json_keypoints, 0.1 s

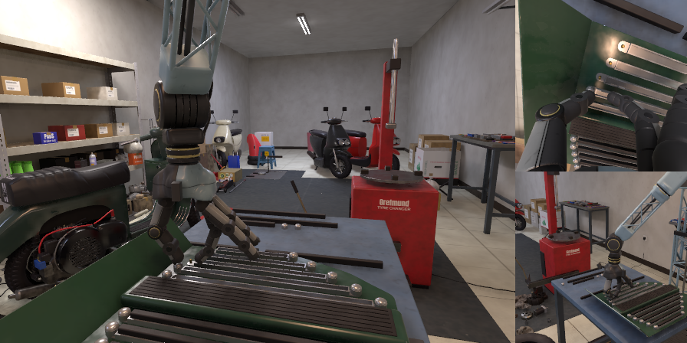R 735 -30 883, 1 0 -100, -99 -12 -1, 20, tips 0 -22 176, 30 125 157, 0 21 178, -30 124 157. Camera 524 501 1142, 14 -97 -18, -99 -13 -2
{"arm": {"points": [733.3, -29.5, 1003.2, 754.7, -27.1, 883.5, 715.0, -32.1, 882.9], "thumb": [0.0, -22.4, 175.6], "index": [30.3, 124.8, 156.9], "middle": [0.0, 21.0, 178.2], "ring": [-30.3, 124.3, 156.9]}}

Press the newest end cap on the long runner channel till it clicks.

{"arm": {"points": [733.0, -30.1, 989.2, 754.1, -27.6, 869.4, 713.4, -32.7, 869.1], "thumb": [0.0, -23.2, 176.0], "index": [30.3, 124.3, 157.1], "middle": [0.0, 20.7, 178.2], "ring": [-30.3, 124.2, 157.0]}}
